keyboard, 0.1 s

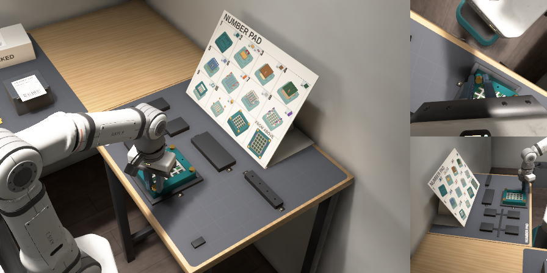R -130 938 803, 0 100 0, -94 0 35, 18. Camera 985, 0 69 73, 100 0 0

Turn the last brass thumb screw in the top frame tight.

> z11
